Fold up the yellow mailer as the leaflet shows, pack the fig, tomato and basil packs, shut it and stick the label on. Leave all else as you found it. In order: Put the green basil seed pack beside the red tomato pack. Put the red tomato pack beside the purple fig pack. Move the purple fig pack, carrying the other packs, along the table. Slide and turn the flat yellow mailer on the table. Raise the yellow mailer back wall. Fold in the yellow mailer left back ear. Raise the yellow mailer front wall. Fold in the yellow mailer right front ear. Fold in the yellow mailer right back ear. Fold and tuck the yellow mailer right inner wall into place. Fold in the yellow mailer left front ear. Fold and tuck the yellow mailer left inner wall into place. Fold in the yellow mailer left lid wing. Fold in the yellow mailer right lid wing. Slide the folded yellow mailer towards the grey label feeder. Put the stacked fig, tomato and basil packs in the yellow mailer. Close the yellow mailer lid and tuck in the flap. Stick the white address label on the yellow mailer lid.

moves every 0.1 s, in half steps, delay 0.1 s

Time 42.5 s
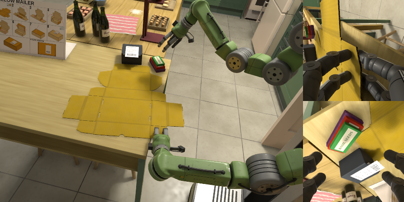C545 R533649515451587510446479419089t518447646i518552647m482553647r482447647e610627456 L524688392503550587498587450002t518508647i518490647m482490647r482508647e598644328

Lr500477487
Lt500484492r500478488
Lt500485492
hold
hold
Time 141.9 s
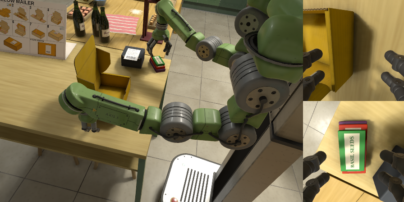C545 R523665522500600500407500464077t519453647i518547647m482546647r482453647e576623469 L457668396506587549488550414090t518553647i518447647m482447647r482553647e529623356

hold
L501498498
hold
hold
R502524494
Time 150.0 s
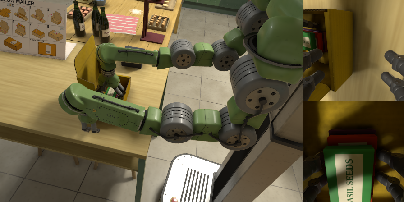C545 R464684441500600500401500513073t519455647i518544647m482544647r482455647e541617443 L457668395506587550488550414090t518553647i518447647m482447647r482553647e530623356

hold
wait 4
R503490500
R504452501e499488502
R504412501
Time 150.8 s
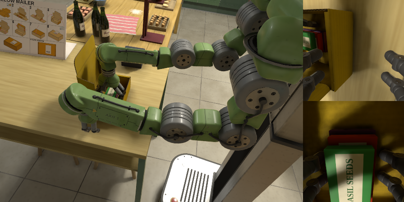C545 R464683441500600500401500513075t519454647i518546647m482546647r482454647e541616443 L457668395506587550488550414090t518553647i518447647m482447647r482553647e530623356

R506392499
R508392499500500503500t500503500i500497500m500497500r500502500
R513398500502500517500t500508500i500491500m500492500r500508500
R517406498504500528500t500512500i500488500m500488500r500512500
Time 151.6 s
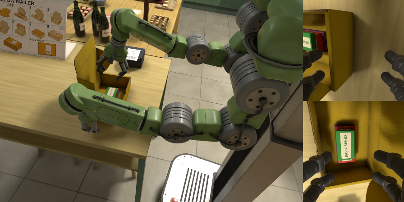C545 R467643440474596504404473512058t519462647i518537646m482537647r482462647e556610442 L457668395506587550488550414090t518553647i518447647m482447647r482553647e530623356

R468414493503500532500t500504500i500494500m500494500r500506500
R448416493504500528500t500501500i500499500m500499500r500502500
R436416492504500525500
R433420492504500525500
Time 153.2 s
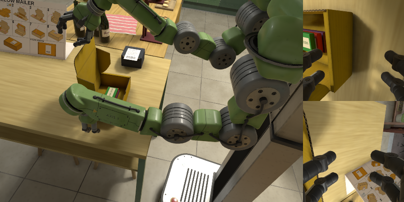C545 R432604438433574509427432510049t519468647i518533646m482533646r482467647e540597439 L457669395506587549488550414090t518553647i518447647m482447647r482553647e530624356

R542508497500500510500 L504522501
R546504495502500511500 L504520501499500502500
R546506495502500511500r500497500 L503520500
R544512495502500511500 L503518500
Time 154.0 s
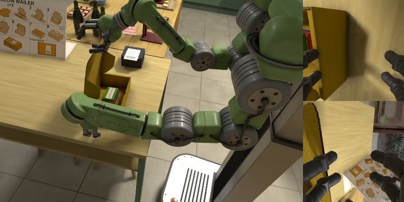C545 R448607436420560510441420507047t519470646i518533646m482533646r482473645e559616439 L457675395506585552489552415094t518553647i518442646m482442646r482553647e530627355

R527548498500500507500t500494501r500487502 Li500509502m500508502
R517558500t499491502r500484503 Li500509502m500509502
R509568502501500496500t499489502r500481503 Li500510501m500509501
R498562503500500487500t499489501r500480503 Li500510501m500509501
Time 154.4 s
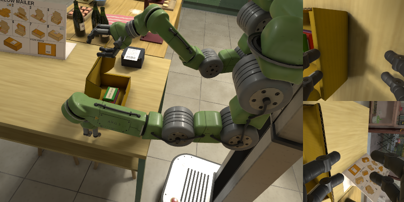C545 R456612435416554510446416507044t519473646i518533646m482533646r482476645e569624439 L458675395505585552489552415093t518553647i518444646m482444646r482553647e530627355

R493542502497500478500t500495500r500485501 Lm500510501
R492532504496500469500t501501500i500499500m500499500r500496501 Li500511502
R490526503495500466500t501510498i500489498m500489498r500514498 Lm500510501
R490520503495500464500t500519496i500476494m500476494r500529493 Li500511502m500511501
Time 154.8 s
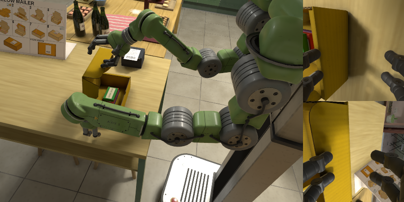C545 R456622435426567509434425508054t518463647i518533646m482533646r482462647e566622439 L457675396506585552489552416092t518553647i518445646m482445646r482553647e530627355

R489516502495500464500t500524493i500469489m500469489r500535488 Li500512502
R489512502495500464500t500509498i500486496m500486496r500516495 Lm500511501
R490514503495500464500t500482506i500521506m500521506r500480506
R493514502496500465500t500472507i500527508m500526507r500468508e433464500 Li500512501m500512501e502502504
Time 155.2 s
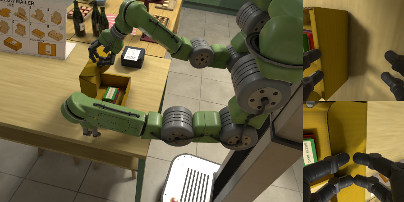C545 R454627436447584507416446511001t518488640i518506638m482507639r482493639e555610439 L457675396506585552489553416092t518553647i518445646m482445646r482553647e530627355

R493516502498500463500t500472506r500478505e433466500 Li500513501
R493516502495500464500t500482502r500492501e443446502 Le502512504
R496516502495500464500m500503501e449436504 Lm500512501e502518504
R499520502495500464500t500499499e446444502 Le502514504
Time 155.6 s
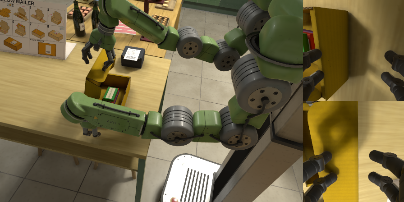C545 R453629436472596504405472512057t518459648i518532646m482531646r482466647e542599439 L457675396506585552489553416091t518553647i518446646m482446646r482553647e530627355

R497520500496500465500t500509499 Li500513501
R497522500496500465500t500510499e440450503 Lm500512501e502506504
R500522500494500468500t500508499e446462505 Le502508504
R521530498496500482500e488514503 Li500513502
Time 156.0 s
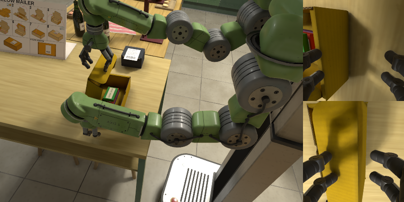C545 R454633436500600501401500513053t518463647i518532646m482533647r482466646e529586440 L457675396506585552489553416091t518553647i518446646m482446646r482553647e530628355

R544542495498500499500r500501500e536566499 Li500514502m500513502e502498504
R552550494501500516500t500501500e571592498
R546548495502500527500 Lm500513501
R544554495503500532500r500502500 Li500514501m500513501
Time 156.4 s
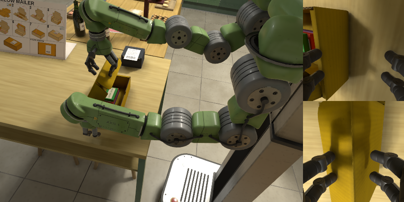C545 R461640435504600500401504513050t518466646i518532646m482533647r482466646e534594440 L457674396506585552488553416091t518553647i518446647m482446647r482553647e530627355

R536552495505500536500
R534552495505500536500
R527548498505500536500t500502501
R516532499504500525500r500503501
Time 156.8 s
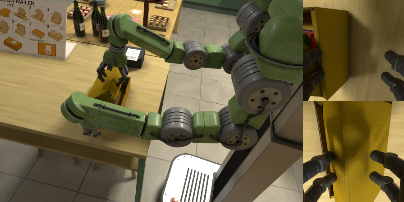C545 R469650434479598503403479512050t518466646i518532646m482533647r482466646e553617440 L457674396506585552489553416090t518553647i518447647m482447647r482553647e530628355

R506516499502500511500
Rt500503500r500503500
R497502500500500503500r500503500 Lm500512500
Rt500503499
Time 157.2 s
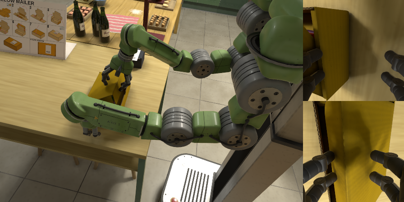C545 R471654434469595504406469512050t518466647i518532646m482533647r482466647e561625440 L457674396506585552489553416090t518553647i518447647m482447647r482553647e530628355

hold
R503514502500500513500r500503499
R509530504504498525500
R512536504504498525500
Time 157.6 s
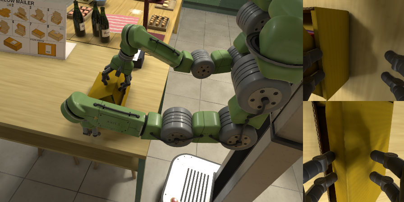C545 R471655434466594504407466512049t519467647i518532646m482533647r482467647e563626440 L457674396506585552489553416090t518553647i518447647m482447647r482553647e530628355

R510534503504500518500r500502500
R506528502500500500500
R499518502498500479500
R493512502497500468500
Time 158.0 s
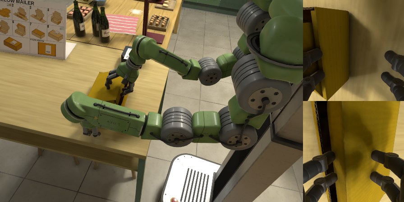C545 R473662434457590505411456511051t519467647i518533646m482533647r482466647e571634440 L457674396506585552489553416090t518553647i518447647m482447647r482553647e530628355

R492512501495500464500m500499500
R492510501495500464500
R493508502495500464500i500499501
R496510502495500464500t500506499r500507499
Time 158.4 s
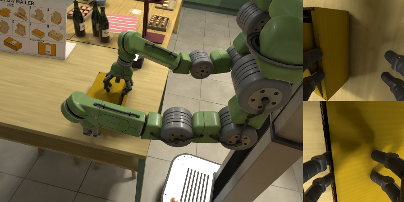C545 R473663434480598503403480512053t519464647i518534646m482534646r482464647e559625440 L457674396506585552489553416090t518553647i518447647m482447646r482553647e530628355

R496514502496500462500m500498500 Li500514501
R494518501496500462500t500507499r500509499
R494520501496500465500 Li500514500
R500514500497500478500t500498500r500499500
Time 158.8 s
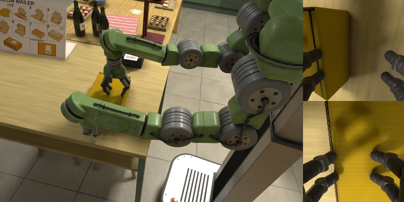C545 R473666434507600499401507512046t519470646i518532647m482533647r482470646e545613440 L457674396506585552489553416090t518553647i518447647m482447646r482553647e530628355

Rr500496500
R506514499i500503501m500502501 Li500514501m500512501
Rt500498500
R506512499t500501500i500500501m500500501r500501500 L504516498t500499500i500510501m500509501r500499500
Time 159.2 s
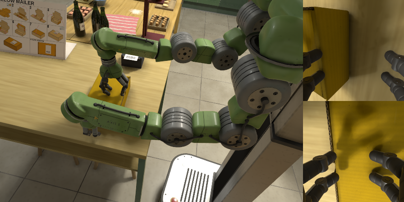C545 R472666434515599498402516511047t519468646i518531646m482532646r482468646e539608441 L457674396506585552489553416090t518553647i518447646m482447646r482553647e530628355

R509480504500498497500t500507501i500496501m500494501r500504501 L504502498t500493500i500504501m500503501r500493500
R516440509500492500500t500509501m500491501 L504482498t500488500i500502501m500502501r500488500
R517426520501482508500t500505500i500495500m500495500r500505500e527482508 L506464499496500499500i500501500m500501500r500488500
R525446534502474514500t500503500i500495500m500495500r500506500 L506450502t500494500m500499500r500488500
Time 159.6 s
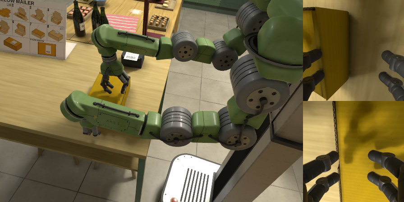C545 R473660435516599498402516509039t519474647i518528647m482527647r482471647e541605441 L457673396507586551489551415082t518546647i518447647m482447647r482547647e530627355

R528464543502470517500t500503499i500496499m500497499r500504499 L509442504507500500500t500497500r500488500
R526472545501468518500t500509498i500490497m500489497r500510497e545518516 L512438511518500499500t500497500m500499500r500488500e497488498
R522476544501466516500t500501500i500499500m500499500r500502500e544512515 L512442527524502495500t500494500r500488500
R522478544501466516500t500498501i500501501m500502501e540516517 L514450545526502495500t500489500r500495500
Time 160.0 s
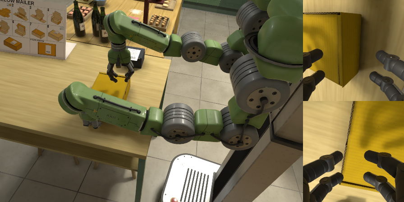C545 R478651443503600502401503488027t519479646i518522646m482521646r482477646e551608444 L459661397506583556490556418076t518539647i518447646m482447647r482532647e531623355

R522478544502468517500t500496501 L518464566525502496500t500488500r500495500e506490509
R523480542502468517500 L523482580520502497500t500494500i500503501m500502500e511496516
R522476544502468517500e516514509 L523486590518500499500t500492497i500519499m500518499r500483495e509506522
R524478545501468516500 L525492594517500498500t500496500i500504500m500503500r500498500
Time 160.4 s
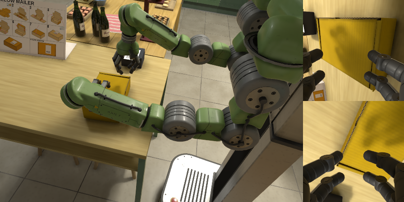C545 R482646453490599502407491463029t519477647i518523647m482523647r482478647e560613447 L462653410510572569490570429063t518527647i518448647m482447647r482525647e532621357

R524478545501468518500 L524496598516500499500i500504500m500504500
R523478542501468518500 L527500600516500499500i500505500m500505500
R522478544501468516500 L528502603514500498500i500512500m500512500
R522478544501468516500 L528504603511500498500i500512500m500512500
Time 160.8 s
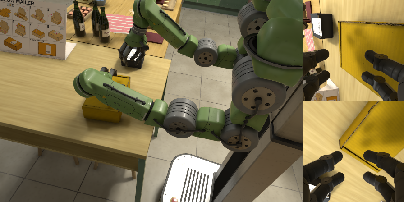C545 R486642462476597499421480442029t519477647i518523647m482523647r482477647e568618451 L467652432511563577491578438050t518523647i518458647m482456647r482521647e534624362

R522478544502466517500 L526506605513500500500i500512500m500512500r500501500
R522478544502466517500 L526508605513500500500i500511500m500512500
R520478543502468517500 L528506603513500500500t500491497i500512497m500512497r500488496
R520478543501468518500 L528506603510500500500t500499500i500501500m500501500r500501500
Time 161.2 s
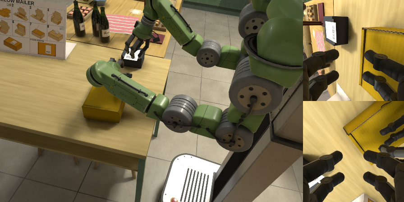C545 R490637472465593492441472424029t519477647i518523647m482523647r482477647e573621455 L473653455512556582492583445035t518523647i518473647m482471647r482523647e534626369

R522478544501468518500 L528508603510500500500t500501500i500500501m500501500r500502500
R523478542501468516500 L527510600511498498500t500504501i500499501m500500501r500506501
R523480542501468516500 L523522592510498500500
R520478543502468517500 L518536579i500501500r500501501
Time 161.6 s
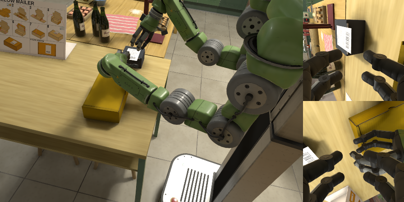C545 R494632482456588483465466412029t519477647i518523647m482523647r482477647e576622460 L478655478513549586493587451030t518522646i518476647m482476646r482522646e533627378

R520478543502468517500 L514548565t500501500m500501500
R520476543501468518500 L511554556
R520476543501468518500 L508540533502500501500
R520478540502468517500 L504516511
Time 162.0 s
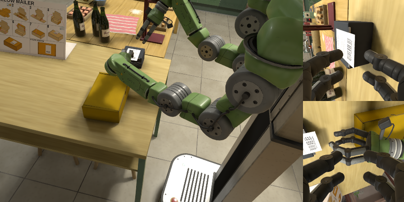C545 R499627491450582473492465407029t519477647i518523647m482523647r482477647e577620466 L482664493513547587493588453030t518523646i518477647m482477646r482523647e531628387

R514484525502480511500
R507492508
R502498497500498500500
hold
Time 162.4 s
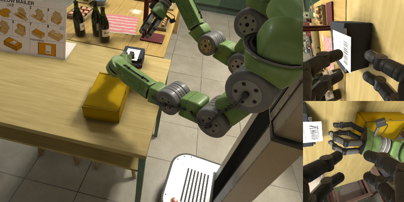C545 R501624497448578465510465407029t519477647i518523647m482523647r482477647e578617471 L482667495513547587493588454030t518523646i518477647m482477646r482523647e530628388

hold
R501498498
hold
L502500504503500500500t500496500i500504500m500504500r500495500
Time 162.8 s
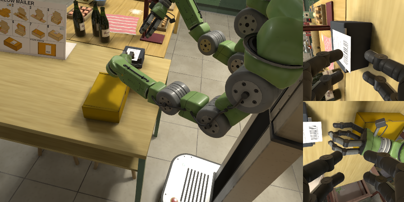C545 R501624497448578465510465407029t519477647i518523647m482523647r482477647e578617471 L482667495513547587493588453030t518523646i518477647m482477646r482523647e530628388

L506506519510500497500i500505500r500494500
L509512532514498498500t500496500i500505500m500504500r500494500
L509512532514498498500t500496500i500505500m500504500r500494500
L507506528513500500500t500496500i500505500m500504500r500494500
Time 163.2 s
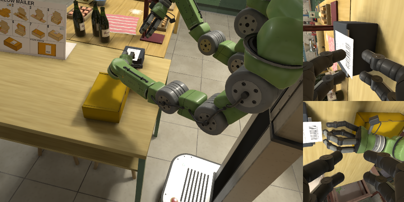C545 R501624497448578465510465407029t519477647i518523647m482523647r482477647e578617471 L483669500513541590494591460021t518519646i518482647m482481646r482517647e530629390

L505502524510500500500t500496500i500505500m500504500r500494500
L504500518508500499500t500496500i500505500m500504500r500494499e491490516
Re496512505 Lt500496500i500505500m500505500r500494499
L503498500t500496500i500505500m500505500r500494500
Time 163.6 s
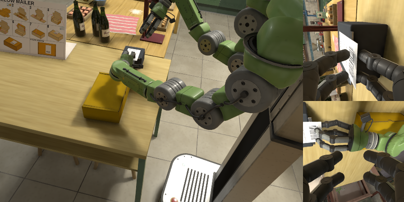C545 R501624497448578465510465407029t519477647i518523647m482523647r482477647e578617471 L484669505514534593495594466010t518513646i518488647m482486646r482510647e528629394

Lt500496500i500505500m500505500
Lt500496500i500505500m500505500r500497500
Lt500496500i500505500m500505500
Lt500496500i500500499m500500499
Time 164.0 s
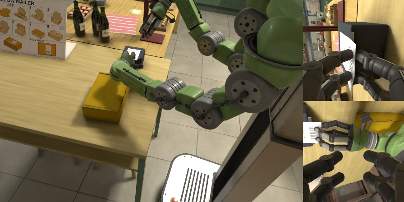C545 R501624497448578465510465407029t519477647i518523647m482523647r482477647e577617471 L484669505514534593495594466000t518508646i518492647m482491647r482506647e528628394

Lt500498499i500506497m500505498r500494497
L502490497t500495497i500512494m500511495r500487494
L502470494t500491495i500519491m500517492r500482491
L501448486496500502500
